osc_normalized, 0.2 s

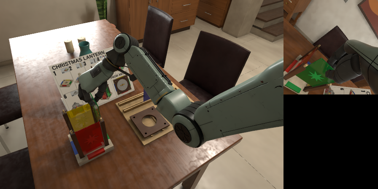R 262 554 282, 6 22 -97, -79 61 9, 0, tips 19 47 148, 31 64 150, 8 65 150, -13 51 67. Base. Camera -152 191 809, 68 26 -69, 37 -93 1

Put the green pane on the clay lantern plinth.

[0.000, 0.003, -0.260, 0.000, 0.000, 0.000, 0.99, 0.000, 0.000, 0.000, 0.000, 0.000, 0.000, 0.000, 0.000, 0.000, 0.000, 0.000, 0.000, 0.000, 0.000, 0.000]
